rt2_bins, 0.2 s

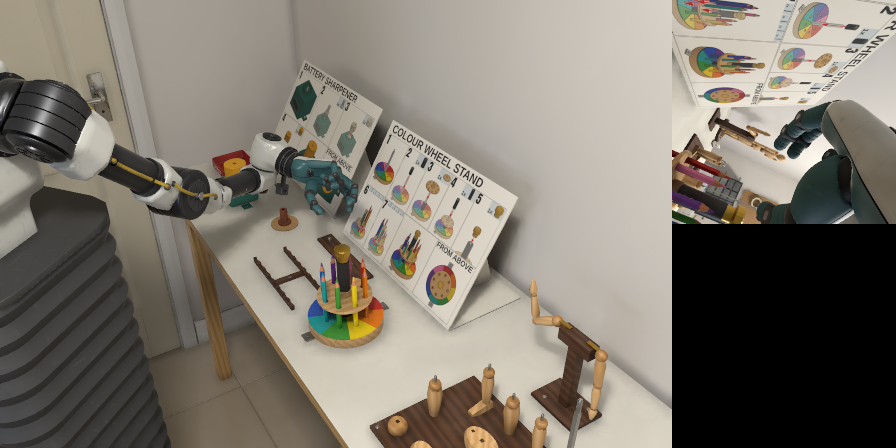R 447 -436 985, -78 -58 -24, 59 -81 2, 50, tips 15 14 125, 24 79 126, 6 79 125, -10 40 66, -22 39 59. Base. Camera -662 -942 1746, 76 35 -55, 38 -92 -5

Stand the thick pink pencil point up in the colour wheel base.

1 128 128 128 128 128 128 122 128 128 128 128 128 128 128 128 128 128 128 128 128 128 128 128 128 128
